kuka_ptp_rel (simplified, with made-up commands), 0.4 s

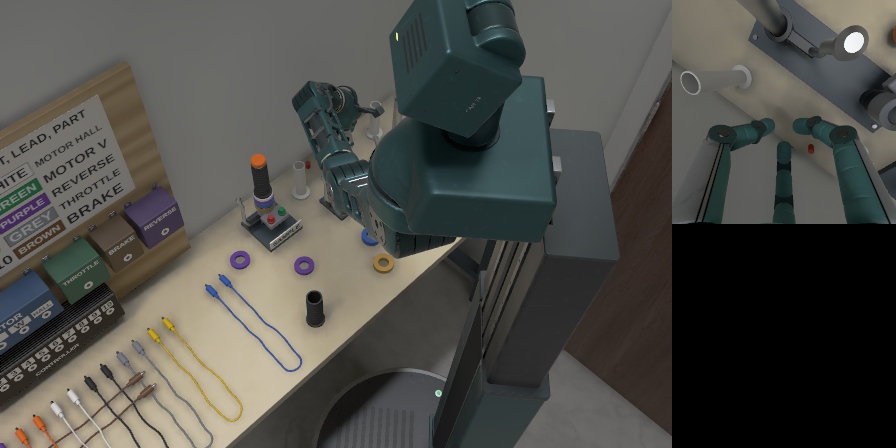R joints 66 40 53 -47 -66 -108, 229 -568 102, -7 -21 -97, 59 78 -21, 26, tips 0 -21 153, 18 10 152, -18 10 152. Torso joints 741. Base. Camera 126 556 1338, 6 -57 -82, -99 -10 -1

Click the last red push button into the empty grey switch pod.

PTP_REL {A1 -0.74, A2 -0.38, A3 -0.24, A4 0.93, A5 1.15, A6 -0.21}
GRIP(26.0)
